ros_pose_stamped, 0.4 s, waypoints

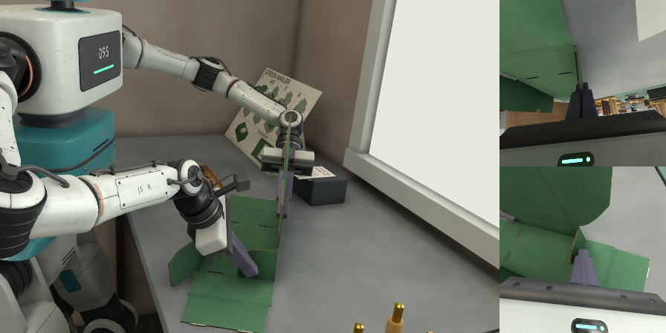R 479 -131 35, 48 35 -80, 19 -94 -30, 0. L 532 109 48, 0 -78 -63, 100 0 1, 2. Base. Camera 515 -913 536, -6 93 -35, 99 10 8
right_pose: {position: {x: 0.4790, y: -0.1315, z: 0.0349}, orientation: {x: -0.948, y: -0.051, z: -0.261, w: 0.172}}
right_gripper: {position: 0.0000}
left_pose: {position: {x: 0.5320, y: 0.1092, z: 0.0483}, orientation: {x: 0.640, y: 0.635, z: -0.304, w: 0.308}}
left_gripper: {position: 0.0024}
base: {forward: 0.0000, left: 0.0000, turn_left: 0.000}

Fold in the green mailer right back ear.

right_pose: {position: {x: 0.4867, y: -0.0890, z: 0.0241}, orientation: {x: -0.961, y: -0.021, z: -0.270, w: 0.059}}
left_pose: {position: {x: 0.5308, y: 0.1081, z: 0.0395}, orientation: {x: 0.637, y: 0.639, z: -0.305, w: 0.305}}
left_gripper: {position: 0.0004}
